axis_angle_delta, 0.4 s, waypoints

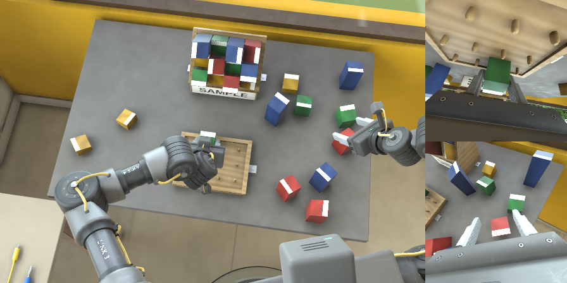R 492 -319 117, 60 23 -76, 36 -93 0, 70. L 566 59 48, 61 -24 -76, 36 93 0, 47. Base. Camera 60 156 1366, 36 -8 -93, -23 -97 0

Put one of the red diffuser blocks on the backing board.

right position: -0.1 -0.3 -4.9; rotation: -0.52 0.79 -0.31 0.2; gripper: 6.1
left position: 0.0 0.0 -0.1; rotation: 0.90 -0.42 0.10 0.1; gripper: 5.6
